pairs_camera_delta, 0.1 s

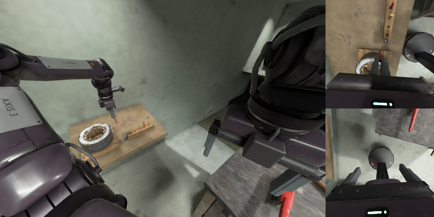R 152 118 221, 0 82 57, 79 34 -50, 110. L -295 41 644, 1 82 57, 56 47 -68, 6. Base. Camera 600, 0 -82 -57

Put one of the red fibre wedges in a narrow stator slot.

R: position x=+1 y=+0 z=+0 rotation rx=+0.1 ry=+0.0 rz=+0.0 | L: position x=-48 y=+10 z=-8 rotation rx=-0.1 ry=-0.3 rz=+0.3 grip=-6 | base forward=+0 left=+0 turn_left=+0.0
